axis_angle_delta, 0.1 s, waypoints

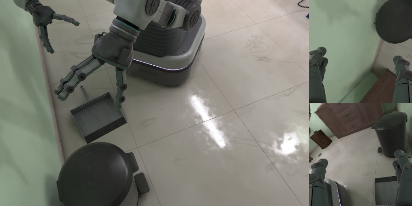R 538 -220 528, 33 89 -33, 80 -44 -41, 126, tips 0 -75 146, 12 74 147, -12 74 147. L 842 151 709, 73 -20 -66, -50 50 -70, 126, tips 0 75 145, 12 -74 147, -12 -74 147. Camera 1063 392 1132, -51 -21 -83, -38 92 0

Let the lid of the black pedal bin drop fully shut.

done
